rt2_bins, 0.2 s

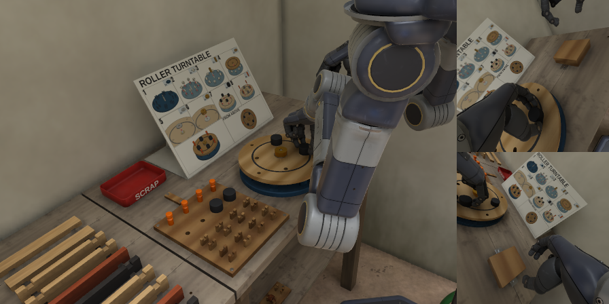R 419 -291 933, 0 0 -100, 84 54 0, 42, tips 15 18 124, 24 75 125, 6 75 125, -10 40 66, -22 39 60. L 359 -30 873, 0 0 -100, -92 38 0, 33, tips 13 -22 124, 23 -70 125, 4 -70 125, -10 -42 58, -22 -41 52. Base. Camera -106 714 1413, 61 -59 -53, -74 -67 -9

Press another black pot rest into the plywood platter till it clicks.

0 128 128 128 128 128 128 143 128 128 128 128 128 128 128 128 128 128 128 128 128 128 128 128 129 140 128 128 128 151 128 132 128 128 124 128 129 124 128 128 129 131 128 128 131 128 128 128
